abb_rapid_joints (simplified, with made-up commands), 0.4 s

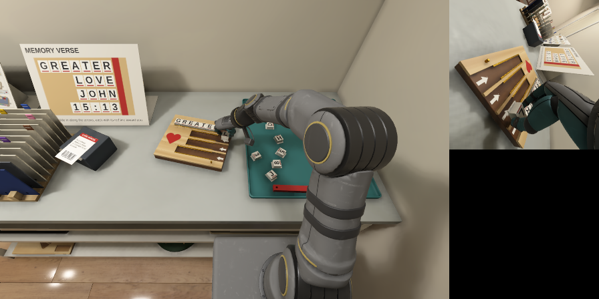R joints 6 24 18 107 46 29 -110, 518 156 64, 29 -8 -95, 24 97 -1, 12, tips 13 21 105, 13 55 105, 6 38 53. Torso joints 449. Base. Head 0 53. Camera 14 159 633, 61 0 -79, 0 -100 0
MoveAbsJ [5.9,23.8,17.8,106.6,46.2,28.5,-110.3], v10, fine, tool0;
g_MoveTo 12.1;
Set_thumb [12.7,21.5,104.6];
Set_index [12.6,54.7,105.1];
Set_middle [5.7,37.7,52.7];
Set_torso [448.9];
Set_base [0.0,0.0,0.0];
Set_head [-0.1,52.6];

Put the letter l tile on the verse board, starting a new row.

MoveAbsJ [7.6,26.5,19.6,106.8,48.9,26.0,-114.6], v40, fine, tool0;
g_MoveTo 0.0;
Set_thumb [13.6,34.4,101.2];
Set_index [14.5,42.4,101.3];
Set_middle [5.7,37.8,52.7];
